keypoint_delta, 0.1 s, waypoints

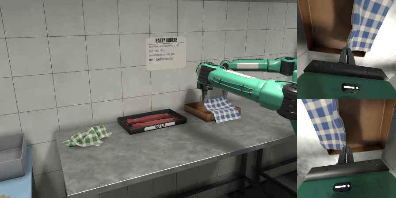R 508 454 1643, 3 100 -5, -43 6 90, 4. L 354 456 1571, 2 100 -4, 43 -5 -90, 5. Base. Camera 567, -1 27 96, 100 3 0

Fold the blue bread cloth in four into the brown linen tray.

R498502504502500496498500504 L498502504502500496498500504 B500499500
